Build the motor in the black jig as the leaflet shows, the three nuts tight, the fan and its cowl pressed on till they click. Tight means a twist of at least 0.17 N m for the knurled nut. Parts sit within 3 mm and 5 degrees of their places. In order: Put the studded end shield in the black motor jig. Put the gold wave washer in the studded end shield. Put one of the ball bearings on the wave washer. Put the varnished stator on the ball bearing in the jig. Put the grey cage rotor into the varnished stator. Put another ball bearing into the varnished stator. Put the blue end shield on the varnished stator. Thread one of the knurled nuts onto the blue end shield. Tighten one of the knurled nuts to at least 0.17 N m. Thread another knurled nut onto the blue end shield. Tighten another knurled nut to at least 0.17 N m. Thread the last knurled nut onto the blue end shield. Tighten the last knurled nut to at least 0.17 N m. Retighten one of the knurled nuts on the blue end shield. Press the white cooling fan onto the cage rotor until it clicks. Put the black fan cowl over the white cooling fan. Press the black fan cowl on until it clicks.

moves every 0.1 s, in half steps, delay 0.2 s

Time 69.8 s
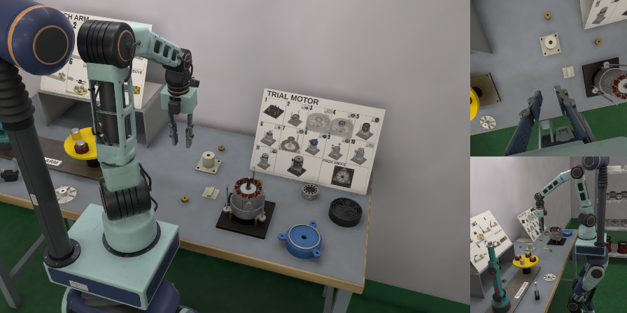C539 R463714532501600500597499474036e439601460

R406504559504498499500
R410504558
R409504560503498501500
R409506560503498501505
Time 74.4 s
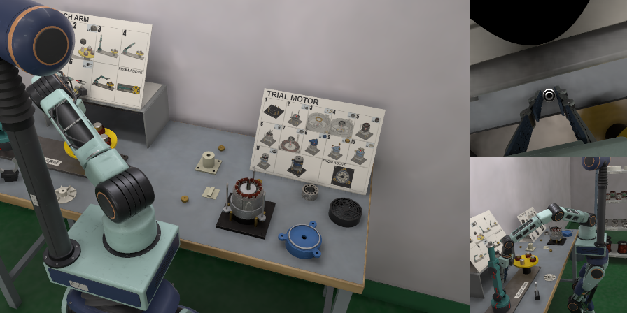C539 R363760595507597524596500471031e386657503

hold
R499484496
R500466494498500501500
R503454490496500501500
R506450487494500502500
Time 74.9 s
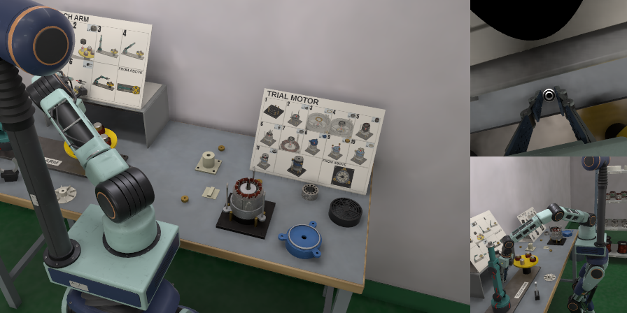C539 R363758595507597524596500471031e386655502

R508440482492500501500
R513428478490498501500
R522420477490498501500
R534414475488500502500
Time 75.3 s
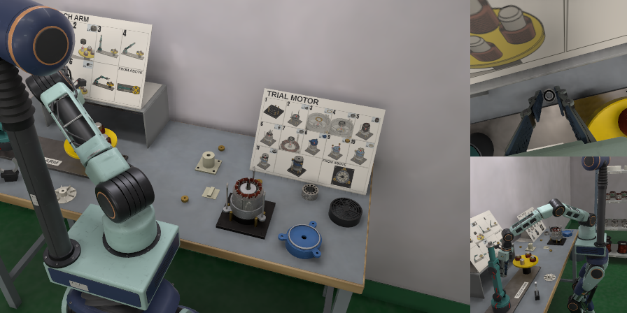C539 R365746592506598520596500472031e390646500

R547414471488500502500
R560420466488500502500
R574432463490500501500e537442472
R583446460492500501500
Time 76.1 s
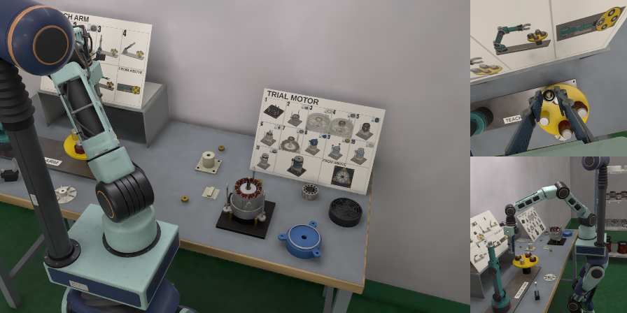C539 R394717575502600507596500473031e408620487

R591492444496500499500
R590494442496500499500
R594494441
R590492442498502501500
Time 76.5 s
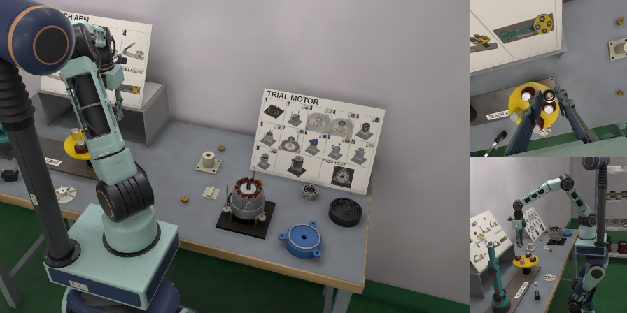C539 R413715563501600505596500473031e418611478

R591492440
R591492440497500499500
R590494442497500499500
R590494442
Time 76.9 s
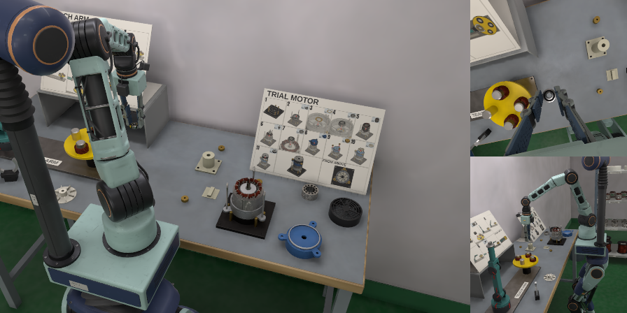C539 R433713551501600505596501472031e429604468

R592494442
R592492442
R588492443501502497500
R590494442
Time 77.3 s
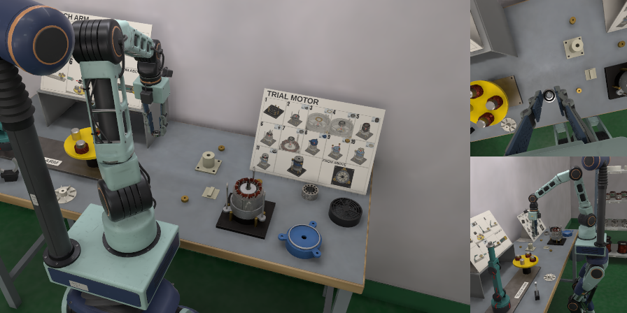C539 R451712540501600505596501472031e438601458

R590494442501500497500
R589494445504500499500
R591492444504500499500
R590492442503500497500
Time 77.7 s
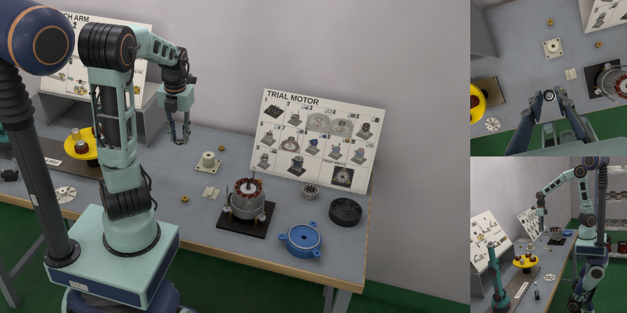C539 R473710526501600507596501472031e445599448

R588494443505502496500e523500458
R590494442507502495500
R591494444507500495500
R591496444509500495500
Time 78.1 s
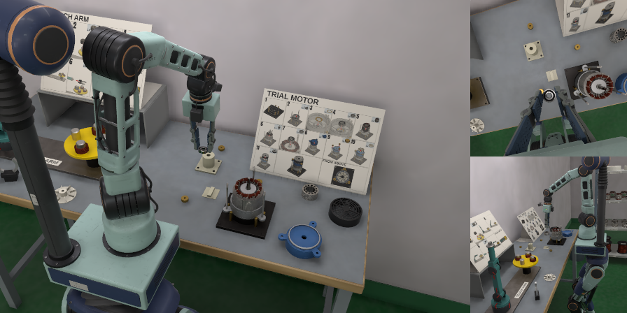C539 R490709515503599511596501471031e450599438

R591498444511500496500
R587502446511502496500
R573508455509502495500
R554518468507500495500
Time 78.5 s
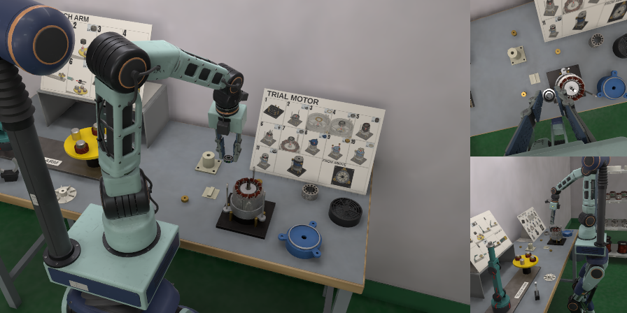C539 R510708503505598519596501472031e452599434

R530528483505500496500
R516530492
R509522497
R504512499
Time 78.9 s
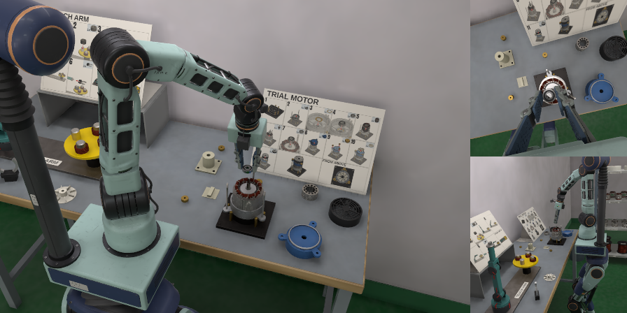C539 R520712497507597525596501471031e449599445

Re495502510
hold
hold
hold
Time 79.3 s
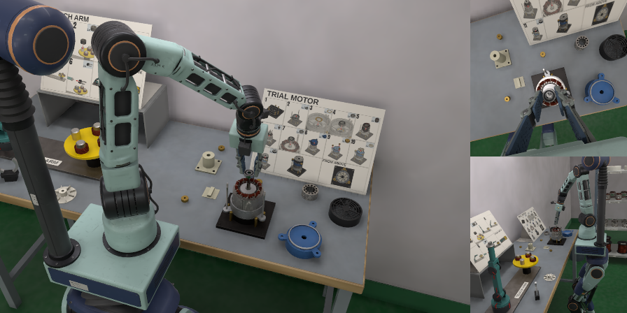C539 R521715497507597524596500471031e448599450

hold
R500508500
R501514502
R501520502
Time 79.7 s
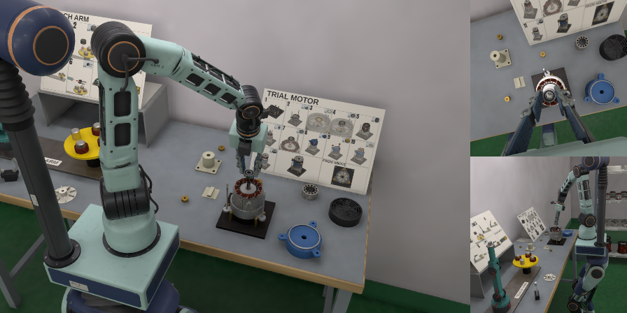C539 R520715497507597524596500471031e448600451

R500524500
R500528500501500497500
R502528499
R501526497
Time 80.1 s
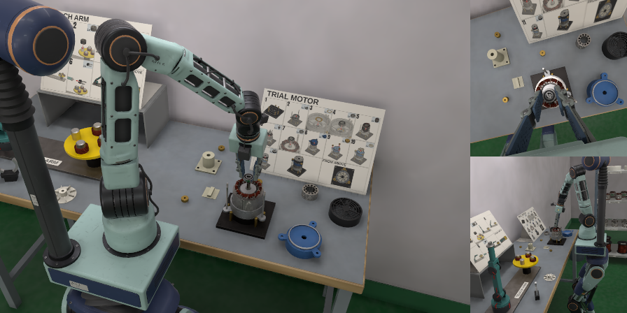C539 R520721497507597525596500471031e448601458

R502526499
R500526500
R499522498
R499512498
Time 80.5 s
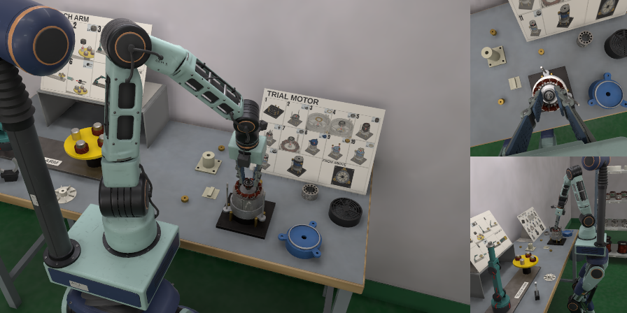C539 R521727497508597525596500471031e450602464

hold
hold
R500500500498500501510
R500500500498500501507
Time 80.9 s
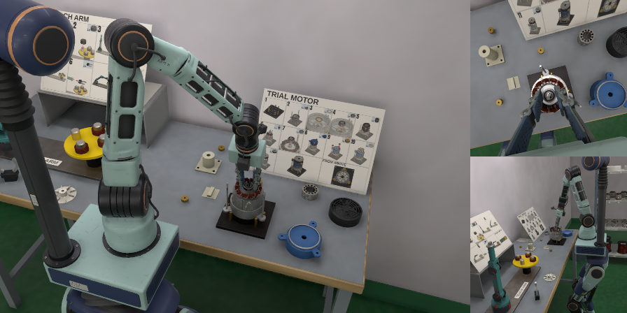C539 R521728497508597525596500471031e450603465

hold
hold
R500492500
R500478500e490494484
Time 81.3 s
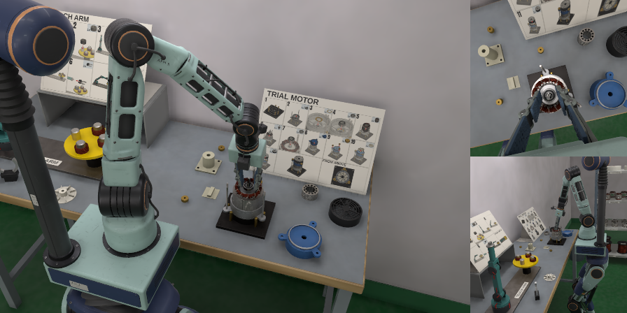C539 R521728497507597524596500471038e450603465

R501462497501502502500e485490471
R502448493499502503500e486488456
R509446484498504505511
R518456474494504506500
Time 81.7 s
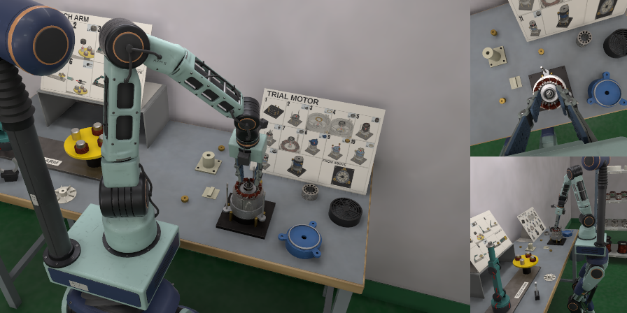C539 R521720496507597524596500470038e448601459

R537472466492506507533
R555488457490510508500
R570502452488510508540
R579514446489510506532
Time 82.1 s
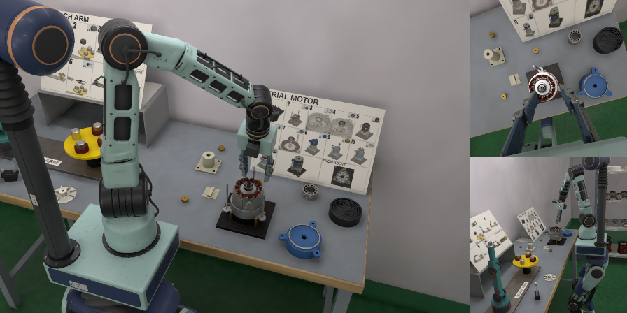C539 R530713488502598517593504464074e450602464

R580524446489510506540e579546574
R580528446491512505529e584552562
R578540451491512503500e584552546
R567550457492510501500e575550533
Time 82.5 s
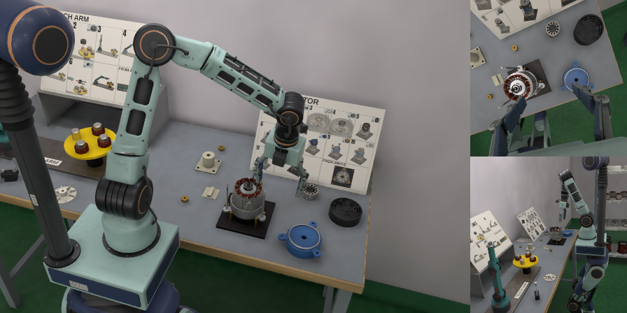C539 R548719477498599510590506457124e467612480

R556564465490510497500e566550530
R548578472490510497500e558552530
R537586478492510494500e550552527
R529590481492508494500
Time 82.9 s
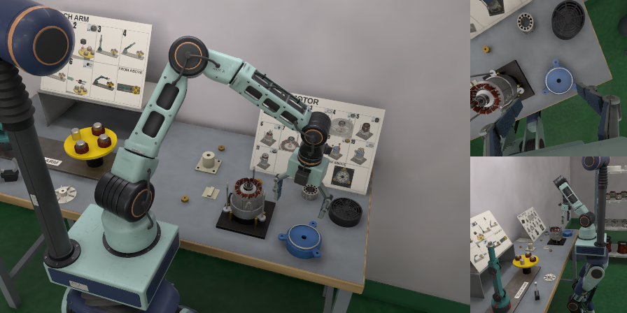C539 R558732470498600504587504451124e483624487

R519576489494506496500
R511558494
R504538499
R500518500499500498500
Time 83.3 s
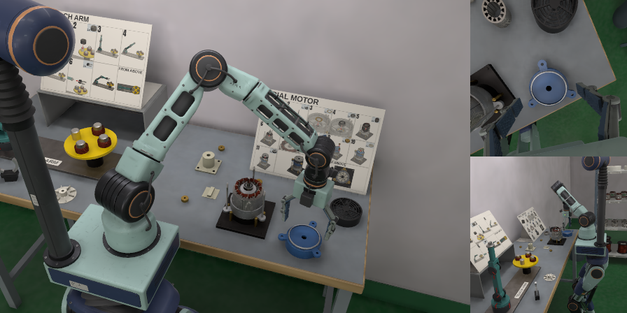C539 R563749467499600501585501447124e492633491

R500508500
hold
hold
hold
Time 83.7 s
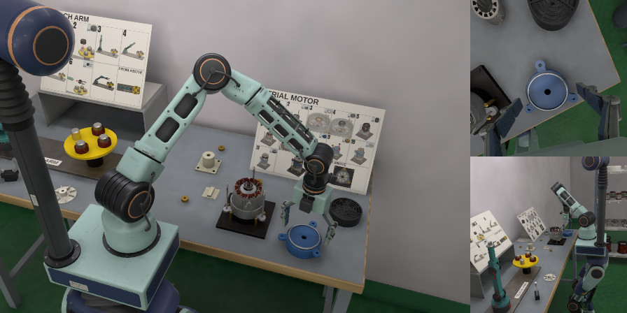C539 R563752467500600500585500447124e493634491

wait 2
R499514503
R497530503500502500500
R498536501
R500532500e512520509
